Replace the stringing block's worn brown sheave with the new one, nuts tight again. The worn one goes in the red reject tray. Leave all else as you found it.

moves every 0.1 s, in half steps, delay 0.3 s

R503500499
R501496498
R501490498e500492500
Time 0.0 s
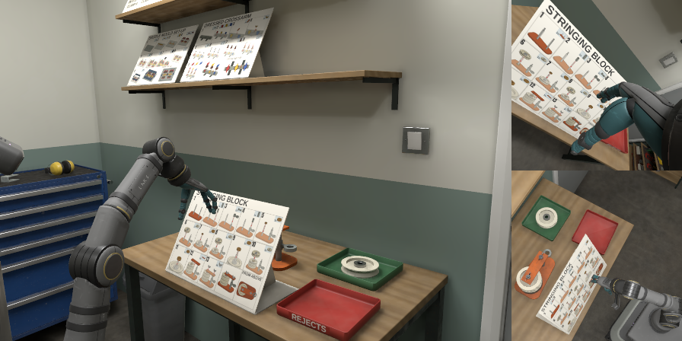C511 R457579519500600500579500561080t513490603i518589604m503590605e415584446

R501480498e500480500
R502470501e498468499
R503458499e498456499
R502446501e502450504
R503434499e506448510
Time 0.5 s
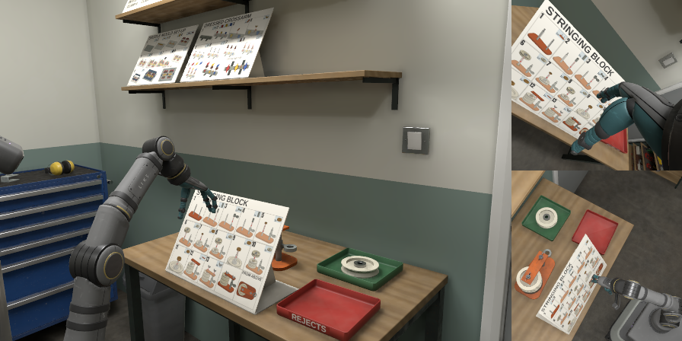C511 R457578519500600500579500561080t513490603i518589604m503590605e415583447

R503430499e506446513
R503430499e505444512
R501436498e501442505
R501438498e501442503
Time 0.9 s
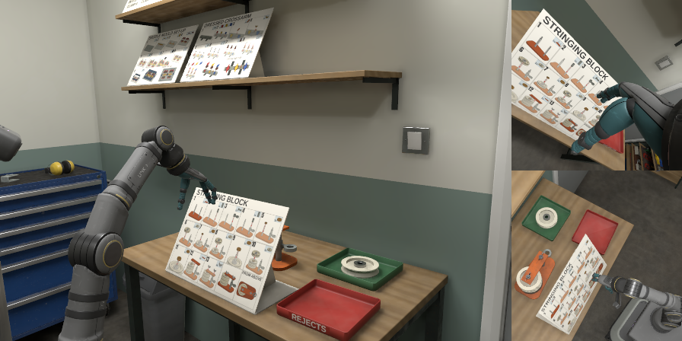C511 R457571519500600500579500561080t513490603i518589604m503590605e415577447

R503442499e501442498
R503442499e500442500
R503442499e501442498
R502440501e502442501
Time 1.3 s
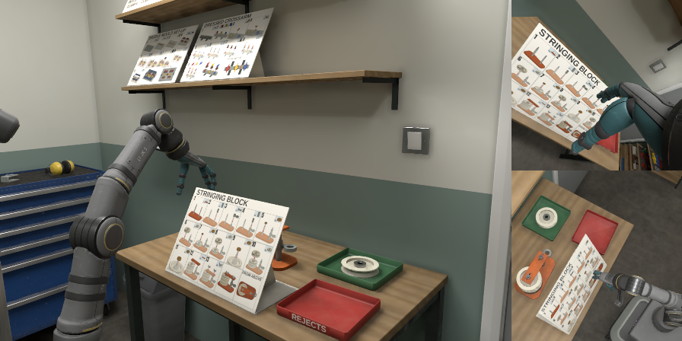C511 R457561519500600500579500561080t513490603i518589604m503590605e415568448

R500442500e499440497
R503442499e499440497
R501440498e498440499
R503440499e498440499
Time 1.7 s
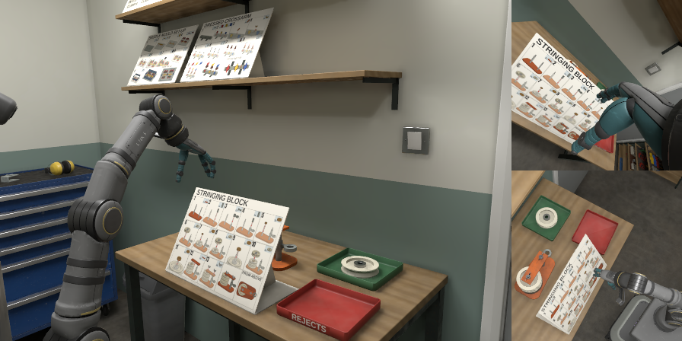C511 R457552519500600500579500561080t513490603i518589604m503590605e416559448

R503440499e500440500
R503438499e501442503
R503440499e500440500
R501440498e498440499
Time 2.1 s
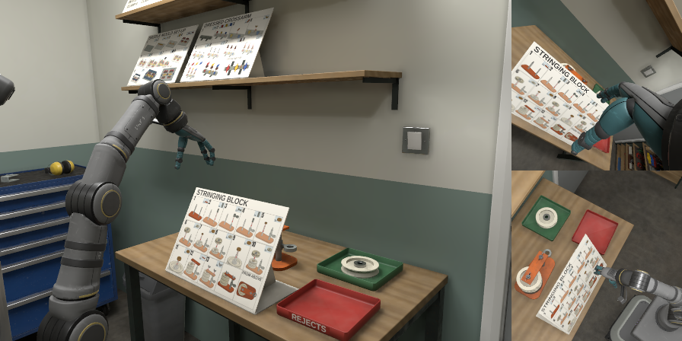C511 R457543519500600500579500561080t513490603i518589604m503590605e415550448

R501442498e499440497
R501442498e500442500
R503442499e500442500
R503442499e500442500
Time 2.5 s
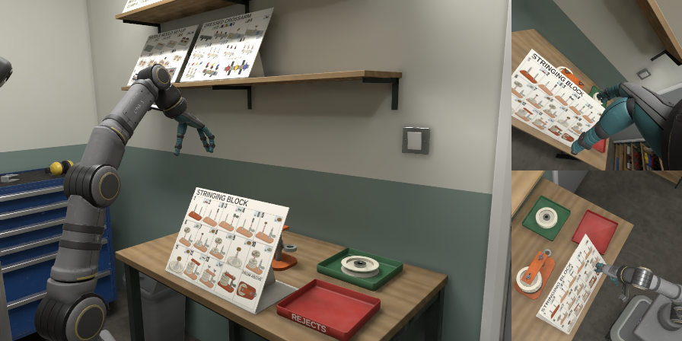C511 R457534519500600500579500561080t513490603i518589604m503590605e416541449

R503442499e499440497
R503440499e500440500
R503440499e500440500
R503442499e499440497
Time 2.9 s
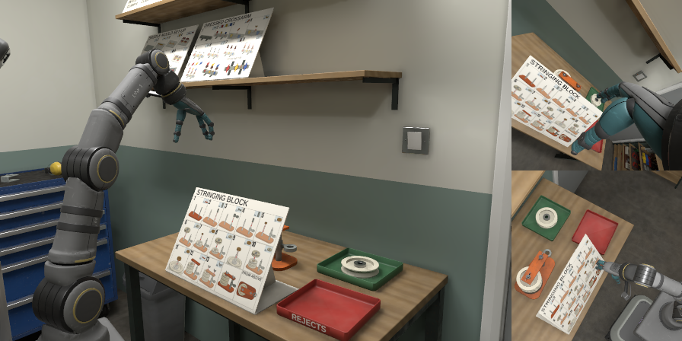C511 R457525519500600500579500561080t513490603i518589604m503590605e415532448

R502450501e494438490
R501458498e493442484
R501470498e494456487
hold
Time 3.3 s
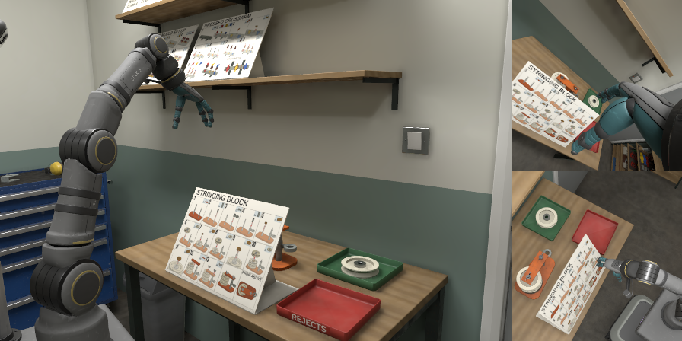C511 R457516519500600500579500561080t513490603i518589604m503590605e415523448

hold
hold
hold
R497498489
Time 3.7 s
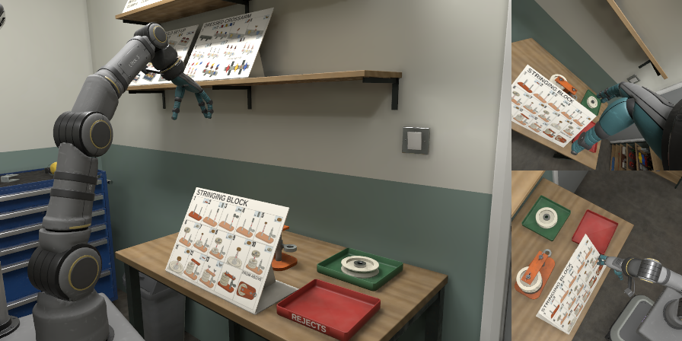C511 R457511519500600500579500561080t513490603i518589604m503590605e415516446

R489498479
R481498465
R474500457
R476500458
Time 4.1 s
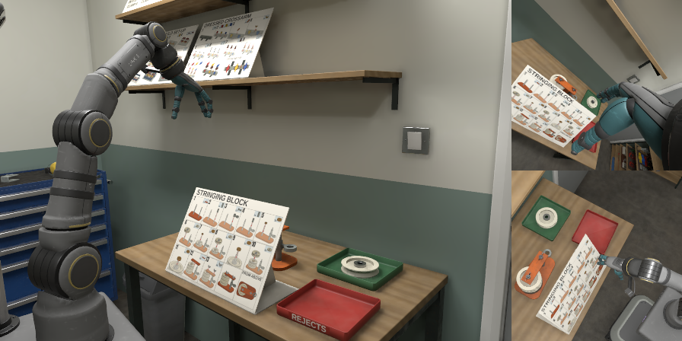C511 R456511519500600500579500561080t513490603i518589604m503590605e414515446

R481500465
R490498478
R495498488
hold
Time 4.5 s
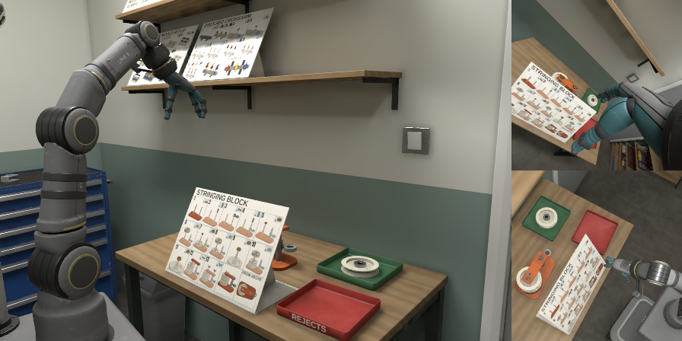C511 R452511513500600500579500561080t513490603i518589604m503590605e411513439

hold
hold
hold
hold
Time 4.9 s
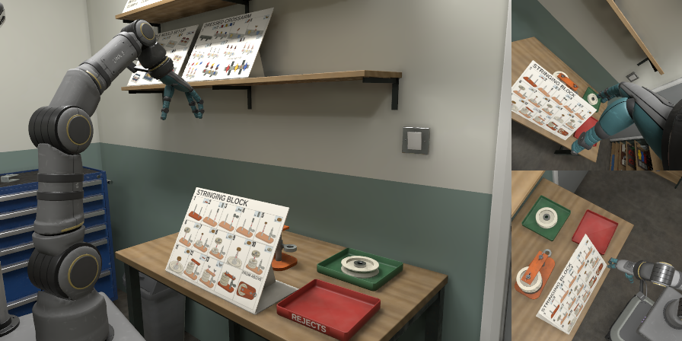C511 R451511511500600500579500561080t513490603i518589604m503590605e409513436

hold
R505498499
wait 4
B503500502
B513500506
B528501512
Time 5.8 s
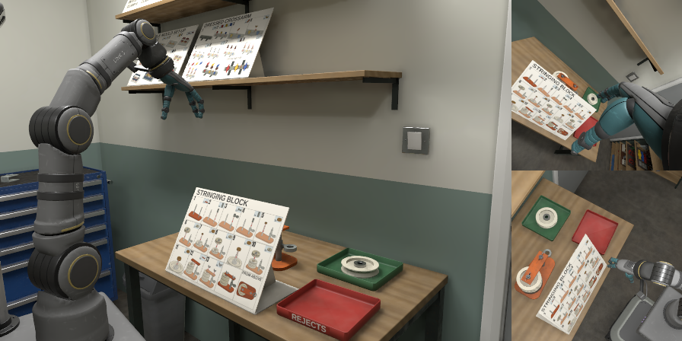C511 R452511511500600500579500561080t513490603i518589604m503590605e409513436

B543502519
B553502524
B560502527
B562503529
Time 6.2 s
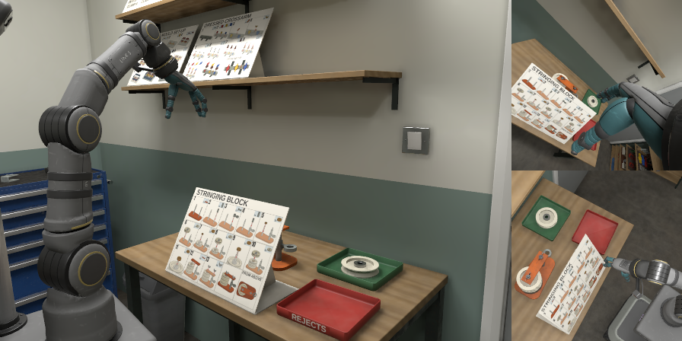C511 R455510516500600500578500563080t513490603i518589604m503590605e413513440

B561503528
B555503525
B546502521
B533501515
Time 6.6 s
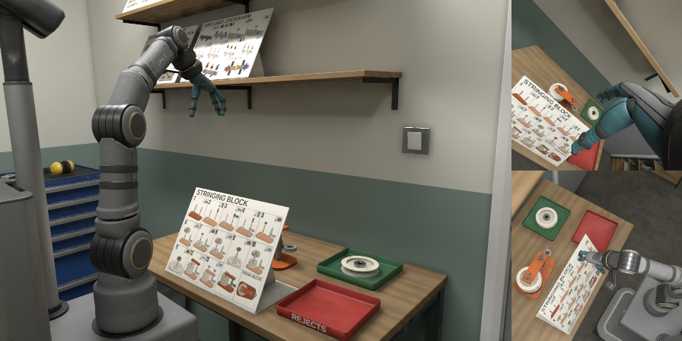C511 R466511537500600500572500569080t513490603i518589604m503590605e429513456

B518500508
hold
hold
hold
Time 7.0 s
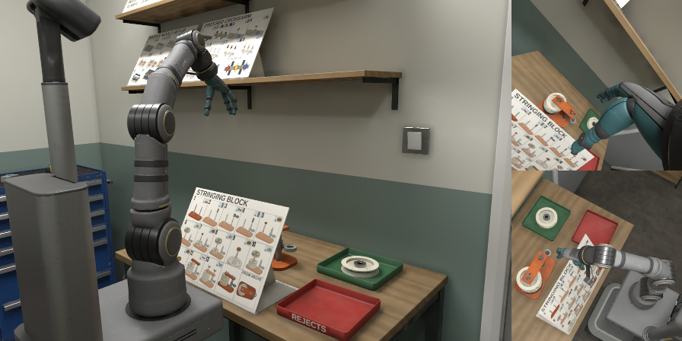C511 R473511552500600500569500573080t513490603i518589604m503590605e441513471

hold
R506502499
R512508492502500504500t500506501i500494501m500494500
R525518482501502508500t500511501i500489501m500488500
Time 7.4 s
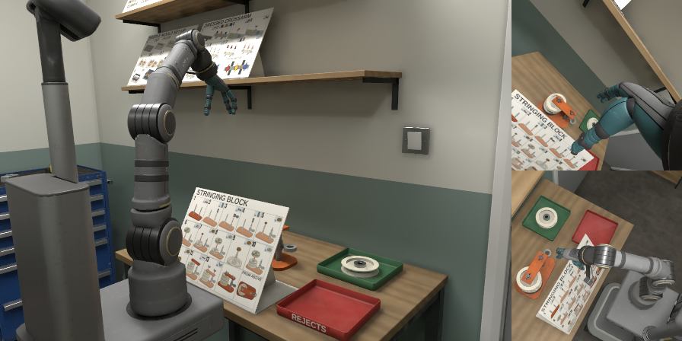C511 R473510552500600500569500573080t513490603i518589604m503590605e442513472

R547534466503504515500t500511501i500488501m500488500
R568550450504506524500t500512500i500489500m500488500
R586564434506508531500t500511500i500489500m500488500
R597576424508508535500t500512500i500489500m500488500
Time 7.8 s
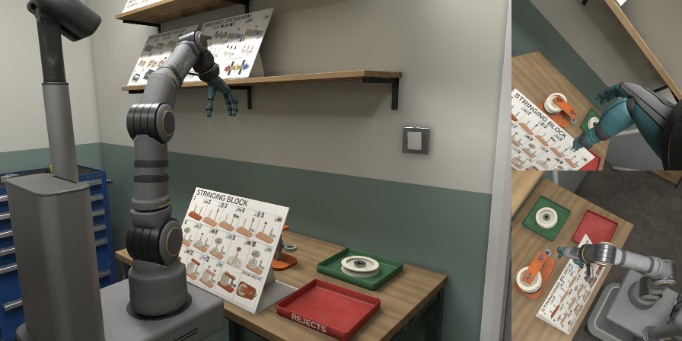C511 R474512551499600500569501573076t513495604i518583605m503584605e442513471

R603582419508510538500t500505500i500498500m500498500
R607584418508510538500t501517498i500491499m500495499
R609584416508510538500t500502500i500497500m500497500
R609586416508510538500t500507499i500493499m500495499
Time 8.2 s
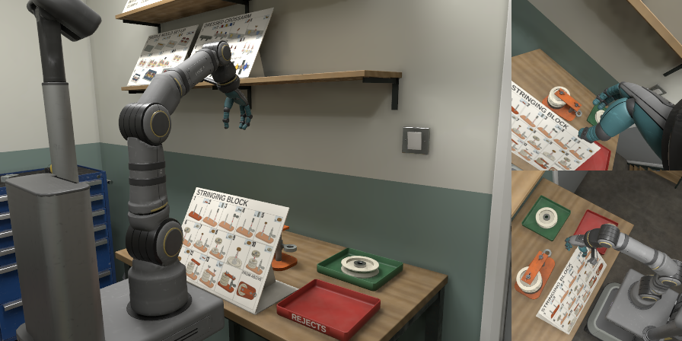C511 R486522542483598503570510570045t513510605i518568606m503568605e441513464

R609588416508510538500t500496500i500501500m500498500
R606590416508510538500t500497500
R605594418508510538500
R602596418508510538500
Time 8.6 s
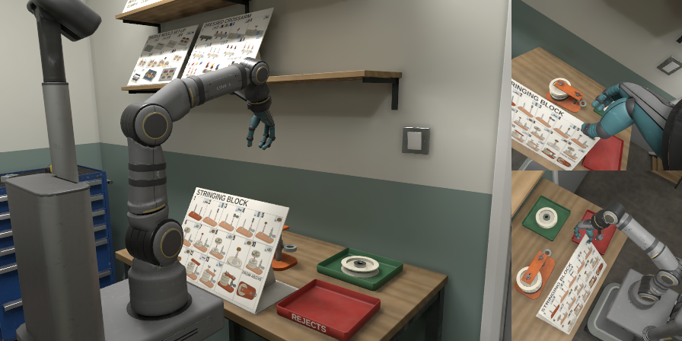C511 R502535529464593508571522567034t513517604i518563605m503564605e442513462

R598602423508510538500
R593610426508510538500
R582620436508510538500
R565630447508510538500
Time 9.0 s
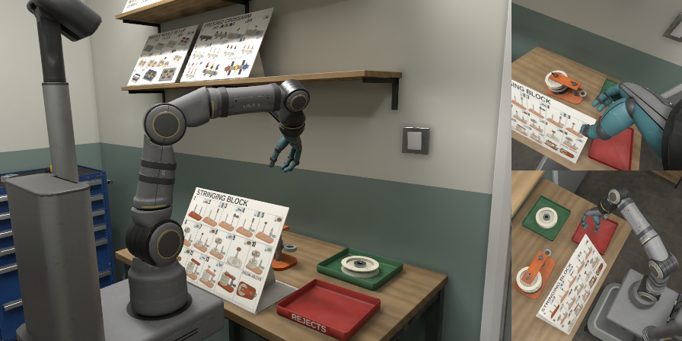C511 R517549517446583514568533565038t513514604i518565605m503564605e450513469

R537634471508508535500
R505630494505508528500
R480612515505506519500
R467588524
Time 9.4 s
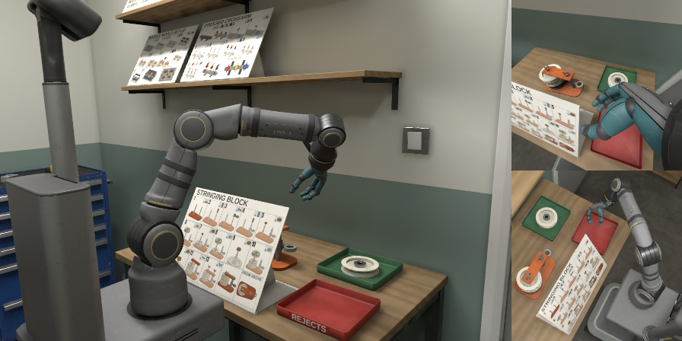C511 R528566508431570521564544563038t513514604i518565605m503564605e465518477

R467564524
R472544521499500502500
R483526514
hold
